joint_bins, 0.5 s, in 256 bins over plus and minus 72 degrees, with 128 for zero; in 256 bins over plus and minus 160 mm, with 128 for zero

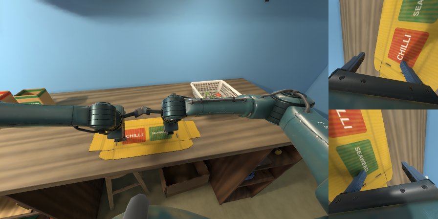R joints 82 34 -89 116 44 -86 -4, 505 -96 50, 62 -3 -78, 78 -2 62, 101. L joints 100 33 -109 117 -130 71 3, 505 92 51, 63 -3 -78, -78 3 -63, 101. Torso joints 319. Base. Head -10 38. Camera 114 -15 420, 78 -14 -61, -18 -98 0

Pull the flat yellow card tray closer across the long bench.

128 128 128 129 128 128 128 236 128 128 128 129 128 128 128 236 128 128 128 128 128 128
